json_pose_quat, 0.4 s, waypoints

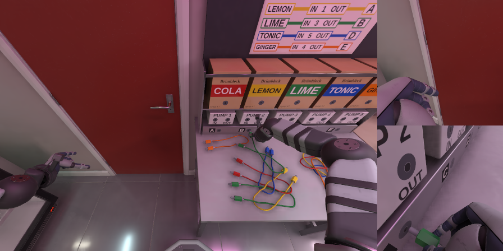R 658 -367 39, 59 33 -74, 5 -93 -38, 6, tips 13 27 104, 13 52 106, 5 38 53, -9 36 47. L 407 407 192, 53 -37 -77, -58 -82 0, 61, tips 13 11 103, 13 -89 104, 5 -37 63, -9 -34 56. Base. Head 0 45. Camera 135 1 649, 71 0 -71, 0 -100 0
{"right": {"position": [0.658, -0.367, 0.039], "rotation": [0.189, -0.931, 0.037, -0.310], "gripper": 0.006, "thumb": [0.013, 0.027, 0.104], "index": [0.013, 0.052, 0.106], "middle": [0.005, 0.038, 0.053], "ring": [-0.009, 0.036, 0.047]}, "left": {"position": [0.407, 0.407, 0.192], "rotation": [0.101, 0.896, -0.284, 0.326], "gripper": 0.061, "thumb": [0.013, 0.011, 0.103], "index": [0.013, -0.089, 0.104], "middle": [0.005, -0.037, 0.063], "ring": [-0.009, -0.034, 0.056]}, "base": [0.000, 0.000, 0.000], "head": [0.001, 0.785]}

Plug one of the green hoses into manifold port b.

{"right": {"position": [0.658, -0.365, 0.042], "rotation": [0.199, -0.941, 0.010, -0.275], "gripper": 0.000, "thumb": [0.014, 0.037, 0.101], "index": [0.015, 0.039, 0.102], "middle": [0.005, 0.038, 0.052]}, "left": {"position": [0.407, 0.406, 0.193], "rotation": [0.100, 0.895, -0.286, 0.326], "thumb": [0.013, 0.010, 0.103], "middle": [0.005, -0.036, 0.063], "ring": [-0.009, -0.033, 0.056]}, "base": [0.000, 0.001, 0.000]}
